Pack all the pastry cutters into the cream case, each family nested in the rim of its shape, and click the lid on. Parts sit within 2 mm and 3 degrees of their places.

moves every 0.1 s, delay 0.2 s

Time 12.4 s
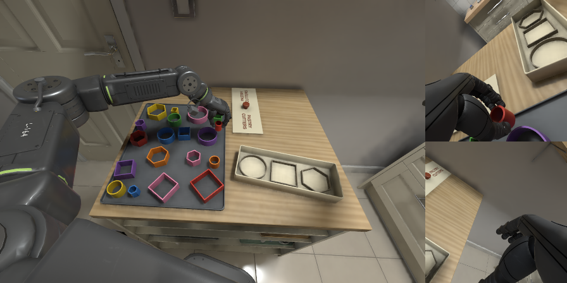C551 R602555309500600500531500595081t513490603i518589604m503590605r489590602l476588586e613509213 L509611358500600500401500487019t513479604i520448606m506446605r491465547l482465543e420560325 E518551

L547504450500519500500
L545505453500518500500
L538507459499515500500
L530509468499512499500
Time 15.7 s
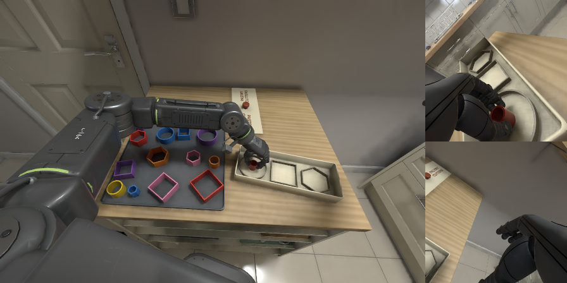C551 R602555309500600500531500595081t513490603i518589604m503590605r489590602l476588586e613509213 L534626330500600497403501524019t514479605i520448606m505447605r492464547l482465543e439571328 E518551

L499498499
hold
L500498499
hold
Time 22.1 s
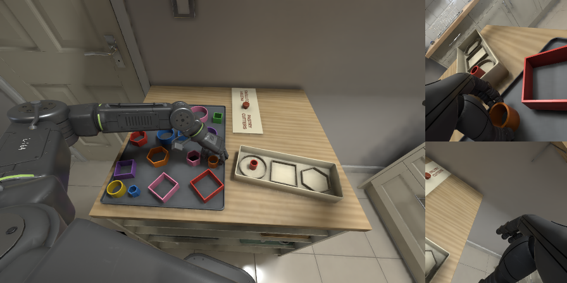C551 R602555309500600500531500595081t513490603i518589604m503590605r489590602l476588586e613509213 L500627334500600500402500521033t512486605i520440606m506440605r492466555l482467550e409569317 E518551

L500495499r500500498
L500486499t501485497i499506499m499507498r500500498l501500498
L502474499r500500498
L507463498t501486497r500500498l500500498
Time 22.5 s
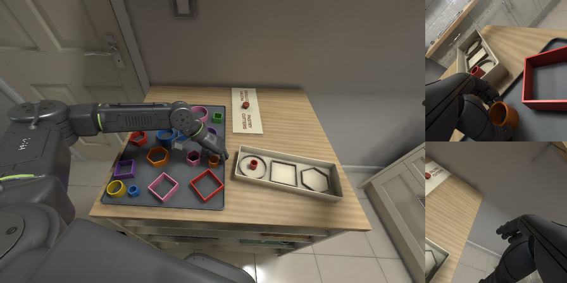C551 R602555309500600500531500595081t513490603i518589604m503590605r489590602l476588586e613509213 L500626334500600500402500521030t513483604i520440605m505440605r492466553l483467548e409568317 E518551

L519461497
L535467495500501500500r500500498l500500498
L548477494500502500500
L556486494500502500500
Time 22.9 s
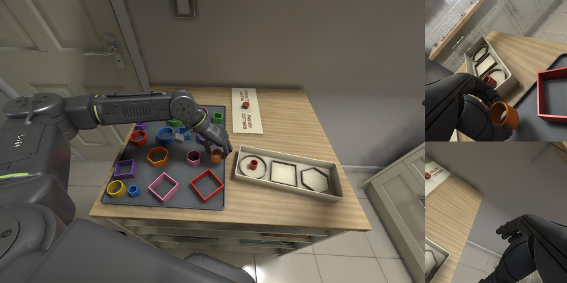C551 R602554309500600500531500595081t513490603i518589604m503590605r489590602l476588586e613509213 L506614333500600500402500521030t513482604i520440605m505440605r492466550l482467546e413565320 E518551

L558494493500502500500r500499498l500499498
L556501493
L547507493500502499500
L535512495
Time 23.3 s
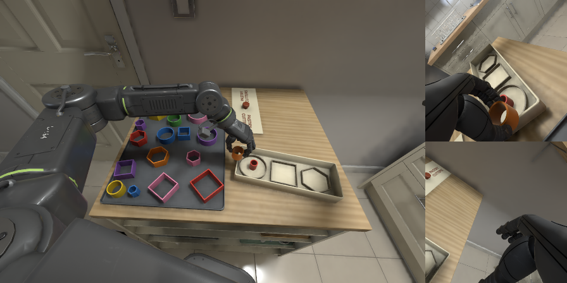C551 R602555309500600500531500595081t513490603i518589604m503590605r489590602l476588586e613509213 L526612331499600500403499523030t513482604i520440605m505440605r492465548l482466543e429565327 E518551

L521512496r499499499l500499500
L510508498
hold
hold
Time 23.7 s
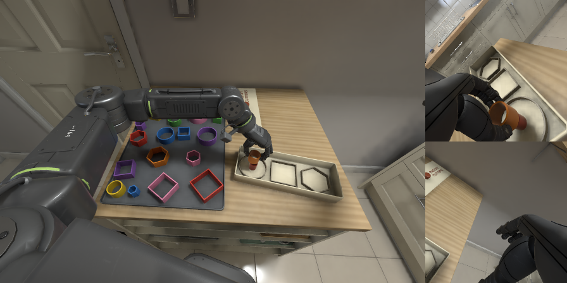C551 R602555309500600500531500595081t513490603i518589604m503590605r489590602l476588586e613509213 L533615330500600499403500524030t513482604i520440605m505440605r491465547l482465543e438568329 E518551

hold
L499502499
L500505499
L500507499
L500508500
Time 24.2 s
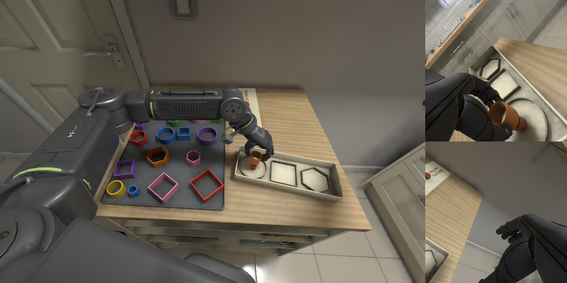C551 R602555309500600500531500595081t513490603i518589604m503590605r489590602l476588586e613509213 L534616330500600500403500524030t513482604i520440605m505440605r491464547l482465543e438568329 E518551

L499510500
L499511499
L499514498
L499515498
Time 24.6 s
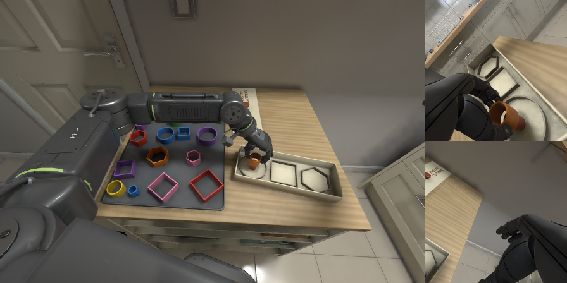C551 R602555309500600500531500595081t513490603i518589604m503590605r489590602l476588586e613509213 L534619330500600500403500524030t513482604i520440605m505440605r491464547l482465543e439570328 E518551

L499515498
L499514499
L499511499
L499508499
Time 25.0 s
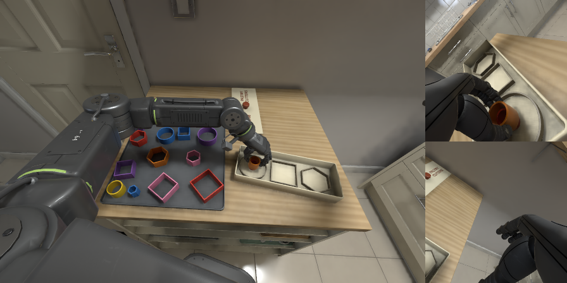C551 R602555309500600500531500595081t513490603i518589604m503590605r489590602l476588586e613509213 L534623330500600500403500524030t513482604i520440605m505440605r491464547l482465543e439573328 E518551

hold
hold
hold
Lt501490498i500505499m500505499
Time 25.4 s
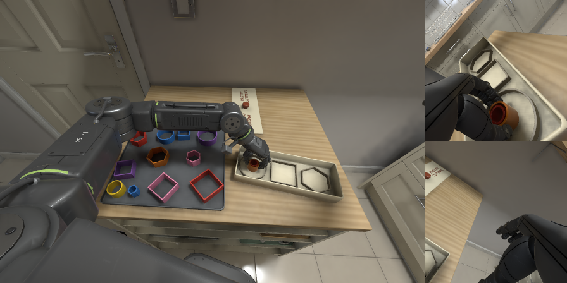C551 R602555309500600500531500595081t513490603i518589604m503590605r489590602l476588586e613509213 L534626330500600500403500524030t513483604i520440605m505440605r491464547l482465543e439574328 E518551

L499500500499500500500t500496500i500502500m500502500
Lt500501500i500499500m500499500
Lt500501500i500499500m500499500
L499500499t500501500i500498500m500498500
Lt500502500i500497500m500498500
Lt500505500i500494500m500494500r500500501l500500501
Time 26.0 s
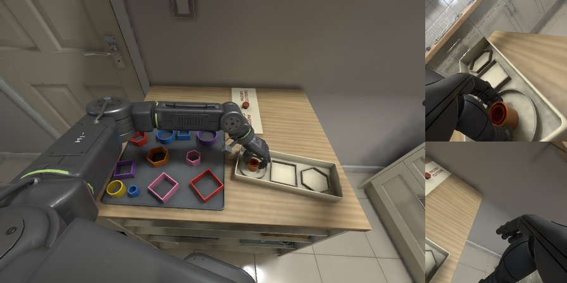C551 R602555309500600500531500595081t513490603i518589604m503590605r489590602l476588586e613509213 L534626330500600499403500524034t512485605i520438605m505438605r491464547l482465543e439574328 E518551

Lt500507500i500492500m500492500r500502503l500500502
Lr500501505l500502504
Lm501496500r500501503l500501503
Lr500500502l501502503
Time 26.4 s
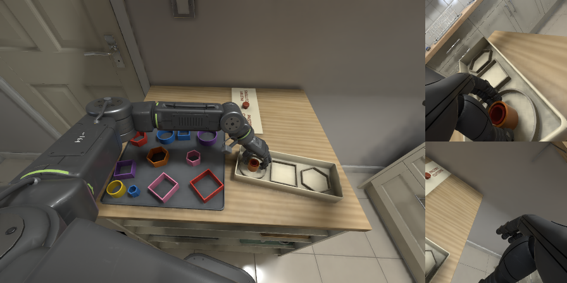C551 R602555309500600500531500595081t513490603i518589604m503590605r489590602l476588586e613509213 L534626330500600499403500524046t512490605i520432605m505432605r491466549l481465545e439574328 E518551

Lr500500502l501501503
L499498499
L499489499r500500502
L496480499r500500502l500500501
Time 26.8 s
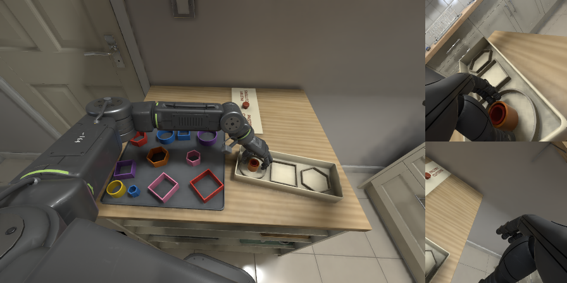C551 R602555309500600500531500595081t513490603i518589604m503590605r489590602l476588586e613509213 L534626330500600499403500524050t512492605i520430605m506429605r491466553l482467549e439574328 E518551

L485473497501497500500
L470472494501494500500
L453477490500491500500
L441482488500489500500
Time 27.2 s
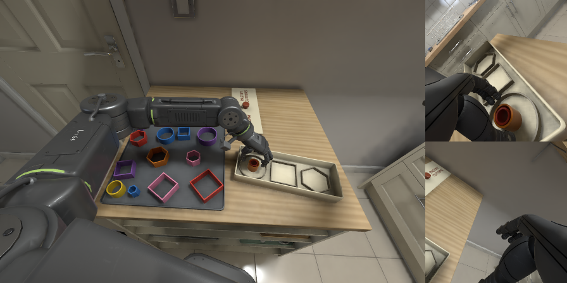C551 R602555309499600500531500595081t513490603i518589604m503590605r489590602l476588586e613509213 L530619329500600500402500522050t512492605i520430605m506429605r491466555l482467550e434570327 E518551

L435489486500488500500
L433492485500487500500
L432495485499487500500
L432496485499487501500
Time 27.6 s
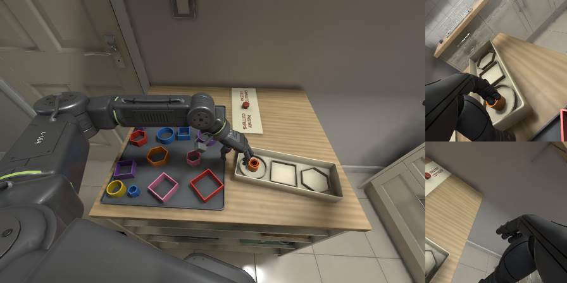C551 R602554309500600500531500595081t513490603i518589604m503590605r489590602l476588586e613509213 L511614326501600500400501509050t512492605i520430605m506429605r491466555l482467550e414567320 E518551

L432497485499487501500
L432498485500487501500
L431499485500487501500
L431499485499487501500
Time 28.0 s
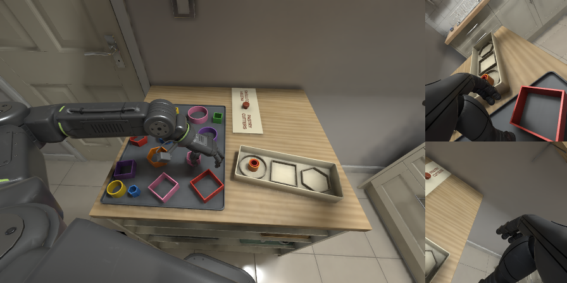C551 R602555309500600500531500595081t513490603i518589604m503590605r489590602l476588586e613509213 L489613321501600500400501494050t512492605i520430605m506429605r491466555l482467550e393563305 E518551

L431500485499487501500
L432501485499487501500
L432502485500487500500
L432502485500487500500
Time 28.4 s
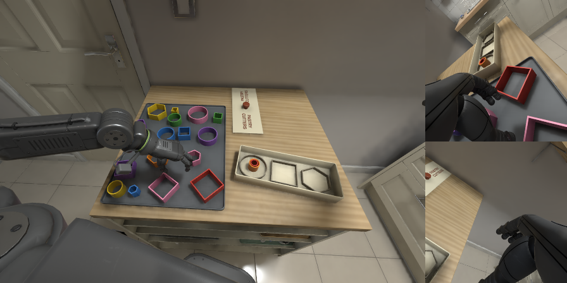C551 R602554309500600500531500595081t513490603i518589604m503590605r489590602l476588586e613509213 L467613317501600500402501479050t512492605i520430605m506429605r491466555l482467550e379554281 E518551

L432503485500487501500
L433504486500487501500
L436506487500487501500
L441507488500488501500
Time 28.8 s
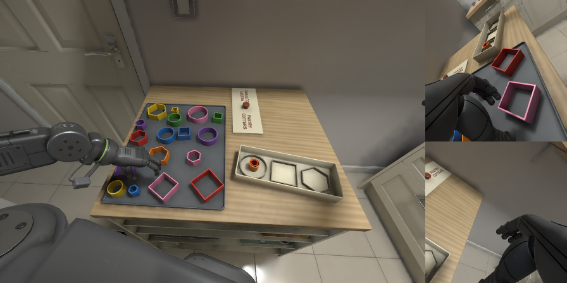C551 R602554309500600500531500595081t513490603i518589604m503590605r489590602l476588586e613509214 L445614312501600500406501465050t512492605i520430605m506429605r491466555l482467550e375543256 E518551

L452510489500491501500
L465511492500493501500
L480509495
L490504498
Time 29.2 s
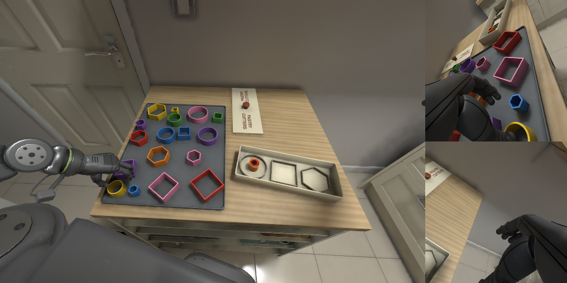C551 R602554309500600500531500595081t513490603i518589604m503590605r489590602l476588586e613509214 L428617309500600501411501454050t512492605i520430605m506429605r491466555l482467550e377540242 E518551

L497501499
hold
hold
L498503500t500503500i500497500m500497500
L496506501t500505500i500495500m500495500
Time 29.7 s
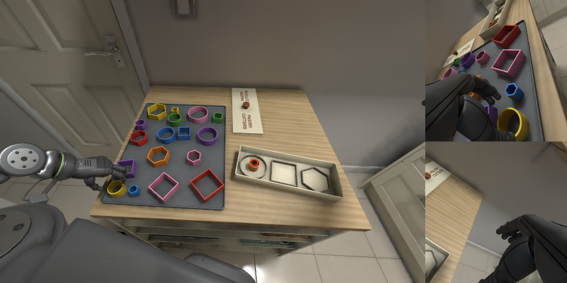C551 R602555309500600500531500595081t513490603i518589604m503590605r489590602l476588586e613509214 L425618308500600500412500453050t512492605i520430605m506429605r491466555l482467550e377540240 E518551

L495510502
L496512502
L498514501
L499515500
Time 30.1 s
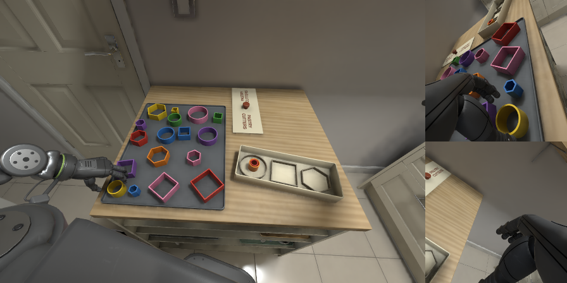C551 R602554309500600500531500595081t513490603i518589604m503590605r489590602l476588586e613509214 L424621309500600500412500453059t512496605i520425605m506425605r491466555l482467550e376541242 E518551

L500514499
L500511499500500500500
hold
hold
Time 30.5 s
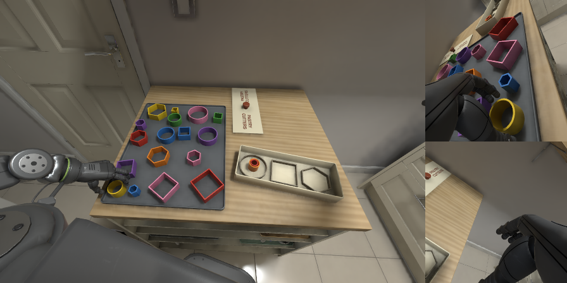C551 R602555309500600500531500595081t513490603i518589604m503590605r489590602l476588586e613509214 L424626309500600500412500453060t512497605i520425605m506424605r491466555l482467550e376542244 E518551

L500501499
hold
hold
hold
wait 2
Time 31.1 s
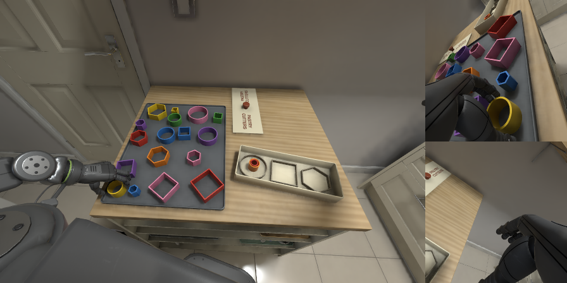C551 R602555309500600500531500595081t513490603i518589604m503590605r489590602l476588586e613509214 L424627309500600500412500453060t512497605i520425605m506424605r491466555l482467550e376542245 E518551

hold
L501499499
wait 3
Lt500498500i500503500m500503500
Lt500496500i500505500m500505500
Lt500495500i500505500m500505500
Lt500496500i500505500m500505500
Lt500496500i500505500m500505500
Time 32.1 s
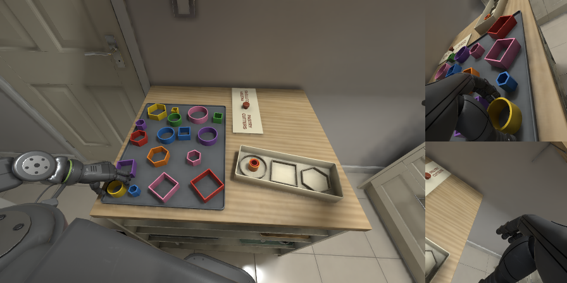C551 R602555309500600500531500595081t513490603i518589604m503590605r489590602l476588586e613509214 L424627309500600500412500453053t512494605i520429605m506428605r491466555l482467550e376542245 E518551

Lt500496500i500505500m500505500
Lt500496500i500505500m500505500
Lt500496500i500505500m500505500
Lt500499500i500501500m500501500
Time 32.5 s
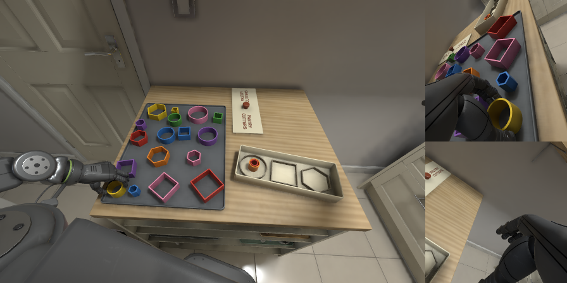C551 R602555309500600500531500595081t513490603i518589604m503590605r489590602l476588586e613509214 L424627309500600500412500453043t512490605i520434605m506434605r491466555l482467550e376542245 E518551

Lt501493499i499502499m500502499l501500499
Lt501487498i499504499m500504498r500500497l501500498
Lt501485498i499506499m500506498
L500498500t501487498l501500498
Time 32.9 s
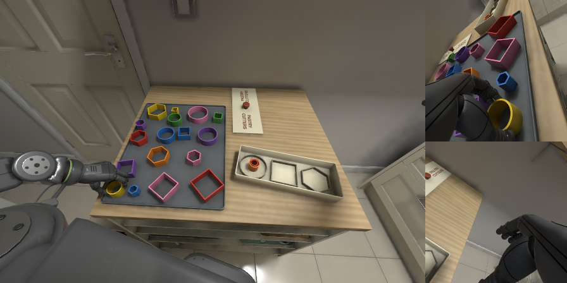C551 R602555309500600500531500595081t513490603i518589604m503590605r489590602l476588586e613509214 L424627309500600500412500453041t513488604i520435605m506435605r491466554l482467549e376542245 E518551

L500490500t500486498i499508499m499508498r500500498l501500498
L502479500500501500500r500500498
L511469501500504500500r500500498l500500498
L523465503500508500500
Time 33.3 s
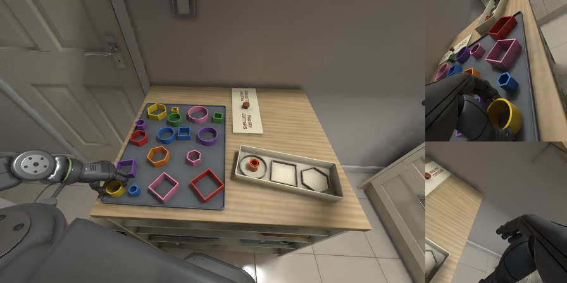C551 R602555309500600500531500595081t513490603i518589604m503590605r489590602l476588586e613509214 L424624309500600500412500453040t512488604i520436605m505435605r492466551l483467547e376542244 E518551

L540470507500513500500m500507499r500500498l500500498
L555478510500518500500
L564486512500521499500
L568490513500522499500r500499498l500499499
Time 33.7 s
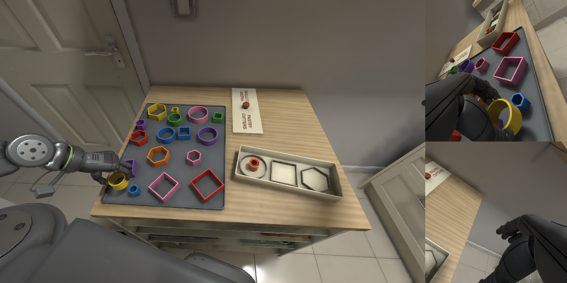C551 R602554309500600500531500595081t513490603i518589604m503590605r489590602l476588586e613509214 L435614311499600500407499464040t512488604i520436605m505435605r492466549l482467545e375541249 E518551

L569493512500522499500
L569495512500523499500
L569496512501523499500
L570496512501523499500
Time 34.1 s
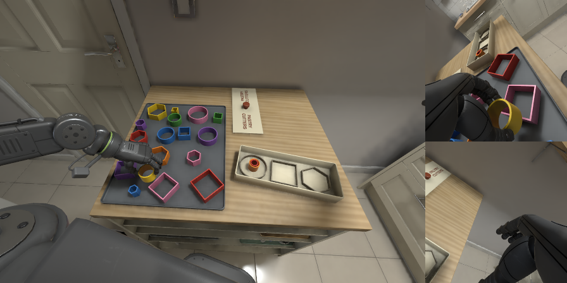C551 R602555309500600500531500595081t513490603i518589604m503590605r489590602l476588586e613509214 L457612316500600499401499489040t512488604i520436605m505435605r492466548l482466544e377550273 E518551

L570497512501522499500
L570497512500522500500
L570498511500522500500
L570499512501523499500
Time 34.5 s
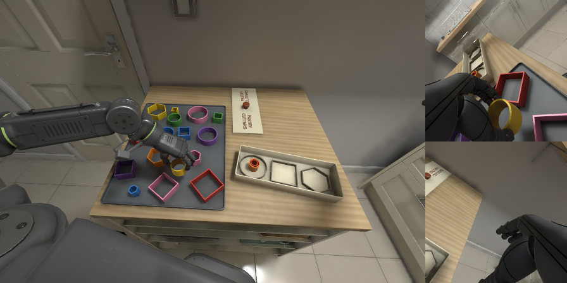C551 R602555309500600500531500595081t513490603i518589604m503590605r489590602l476588586e613509213 L480611320500600499401500515040t512488604i520436605m505435605r492466548l482466544e389562299 E518551

L570500511501523499500
L569501512501523499500
L569502512501523499500
L568503512501522499500
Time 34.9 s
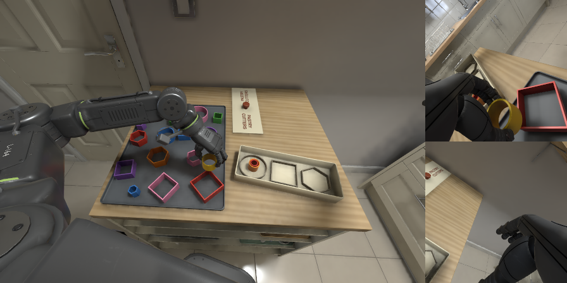C551 R602555309500600500531500595081t513490603i518589604m503590605r489590602l476588586e613509213 L503611325500600499408500540040t512488604i520436605m505435605r492466548l482466544e411570318 E518551

L565504511501521499500
L560506510500520499500
L548508508501516500500
L535509506501512500500
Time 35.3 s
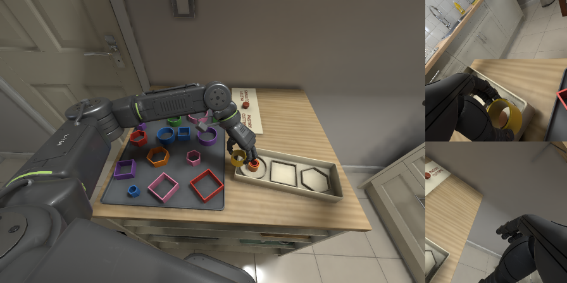C551 R602555309500600500531500595081t513490603i518589604m503590605r489590602l476588586e613509213 L524612329500600499421500561040t512488604i520436605m505435605r492466548l482466544e436574327 E518551

L520507503501507499500
hold
hold
hold
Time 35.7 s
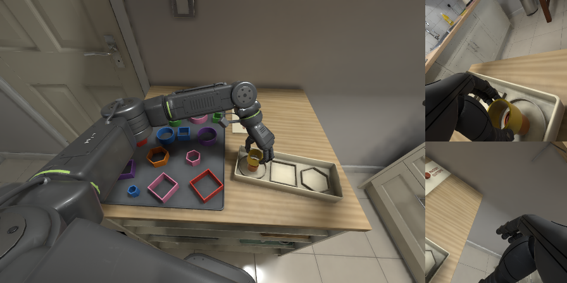C551 R601555309500600500531500595081t513490603i518589604m503590605r489590602l476588586e613509213 L534615330500600500428500570040t512488604i520436605m505435605r492466548l482466544e448575328 E518551

L499500500
L499500500
L499501500
L499503499t499486498r500499499l500499499e500497501
L499506498e499495501
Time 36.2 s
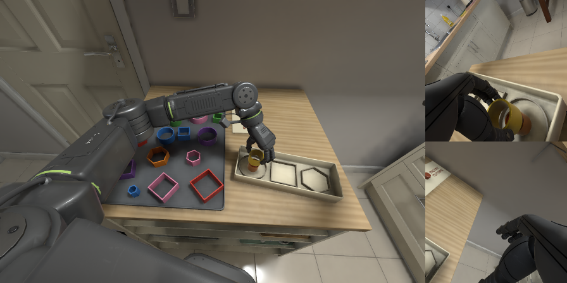C551 R602555309500600500531500595081t513490603i518589604m503590605r489590602l476588586e613509213 L534615330500600500428500570040t512488604i520436605m505435605r492466548l482466544e448575328 E518551

L499507498e499495501
L498509498e500497501
L499511499
L498513499t502486498i500507499m501508498r500499500
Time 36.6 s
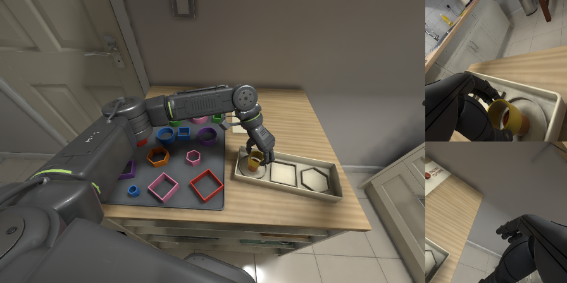C551 R602555309500600500531500595081t513490603i518589604m503590605r489590602l476588586e613509213 L534618330500600500428500570040t510488604i520436605m505435605r492465547l482465543e448574328 E518551

L499514499
L499515499
L499515499
L499513499
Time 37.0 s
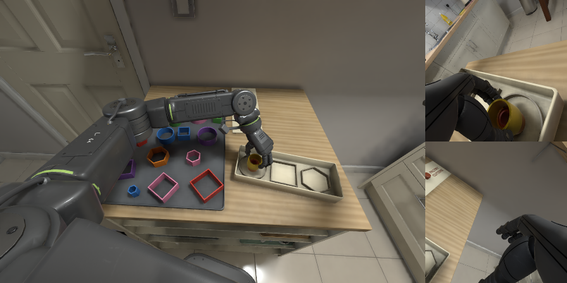C551 R602554309500600500531500595081t513490603i518589604m503590605r489590602l476588586e613509213 L534623330500600500428500570040t511488604i520436605m506435605r492464547l482465543e448576328 E518551

L498509499
L499505499
L499502500
hold
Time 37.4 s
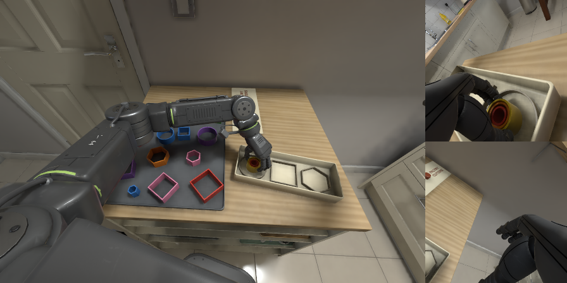C551 R602554309500600500531500595081t513490603i518589604m503590605r489590602l476588586e613509213 L534626330500600500428500570040t511488604i520436605m506435605r492464547l482465543e448578327 E518551

Lt503486498m499508498
hold
hold
L499499499
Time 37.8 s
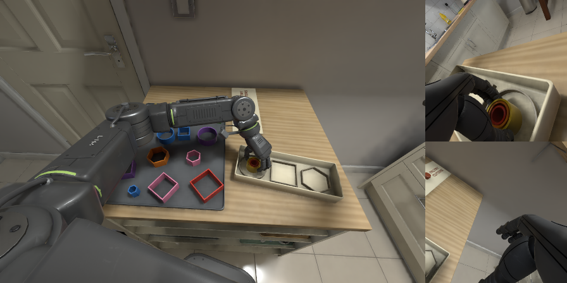C551 R602554309500600500531500595081t513490603i518589604m503590605r489590602l476588586e613509213 L534626330500600500428500570040t513488604i520436605m505436605r492464547l482465543e449578327 E518551

L499498499
L498498499
hold
L498499499
L498500499
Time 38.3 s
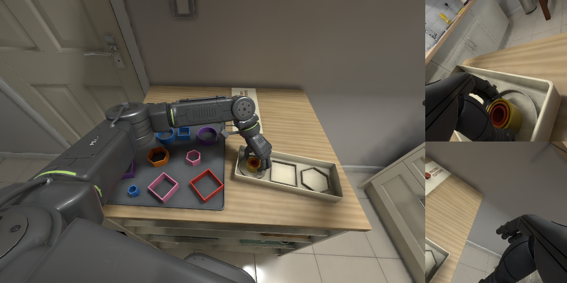C551 R602555309500600500531500595081t513490603i518589604m503590605r489590602l476588586e613509213 L534626330500600500428500570040t513488604i520436605m505436605r492464547l482465543e448577327 E518551

L499501499
L499501499
Lt500486498m500507498
hold
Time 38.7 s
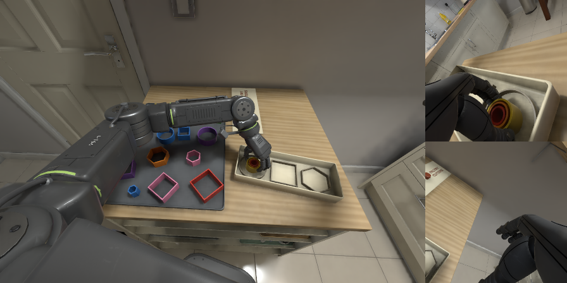C551 R602554309500600500531500595081t513490603i518589604m503590605r489590602l476588586e613509213 L534626330500600500428500570040t513488604i520436605m505436605r492464547l482465543e448578327 E518551

hold
hold
hold
L498500500
hold
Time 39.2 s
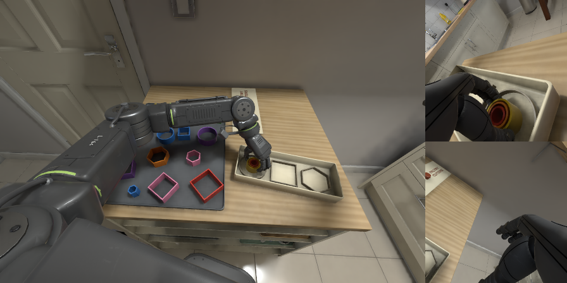C551 R602554309500600500531500595081t513490603i518589604m503590605r489590602l476588586e613509213 L534626330500600500428500570040t513488604i520436605m505436605r492464547l482465543e448578327 E518551

hold
Lt500493499i499504499m500504499
Lt501500500i500501500m500501500
Lt500501500i500499500m500499500
L499500499t500501500i500498500m500498500
Lt500501500i500497500m500497500
Lt500502500i500497500m500497500
Lt500506500i500493500m500493500r500501503l500500502
Lt500504500l500501503
Li500495500r500502506l501502505
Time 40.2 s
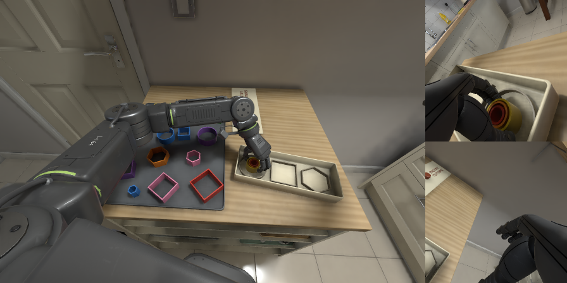C551 R602554309500600500531500595081t513490603i518589604m503590605r489590602l476588586e613509213 L534626330500600500428500570047t513492604i520432605m506432605r492464547l482465543e448578327 E518551

Ll500501503
L499496499r500500503l500500503
L499491499r500500502l500500502
L499484499
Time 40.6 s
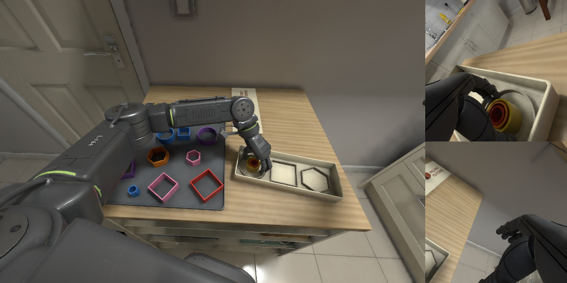C551 R602554309500600500531500595081t513490603i518589604m503590605r489590602l476588586e613509213 L534626330500600500428500570056t513495604i520426605m506427605r492466553l482467547e448578327 E518551

L498480499r500500502
L498481499l500500501
hold
hold
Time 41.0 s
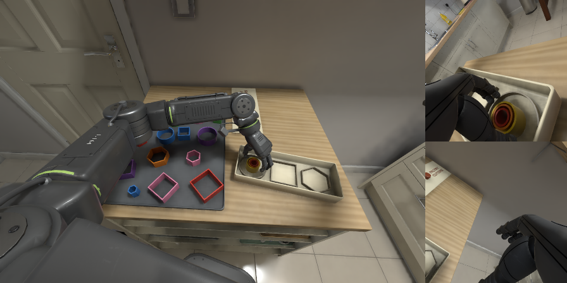C551 R602554309500600500531500595081t513490603i518589604m503590605r489590602l476588586e613509213 L533621330500600500428500570056t513495604i520426605m506427605r492466555l482467549e447575328 E518551

hold
hold
L498498499t500496500i500504500m500503500
L491494498500498500500t500494500i500506500m500505500
L482489495500496500500i500506500m500505500
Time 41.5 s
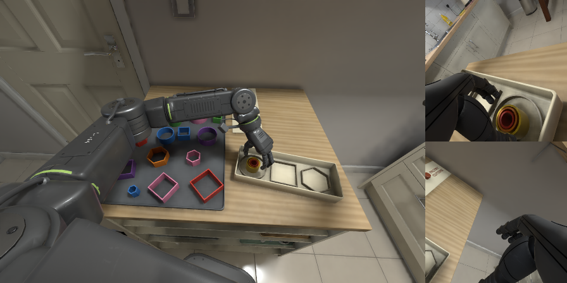C551 R602554309500600500531500595081t513490603i518589604m503590605r489590602l476588586e613509213 L533619330500600500428500570056t513495604i520426605m506427605r492466556l482467550e447575328 E518551

L466486492500493500500t500495500i500505500m500505500
L453487488500490500500i500502500m500502500
L441489486500488500500t500492500i499504500m500504500r500500498l501500499
L434492484500487500500t500500501i500501500m500501500r500501500l501500500
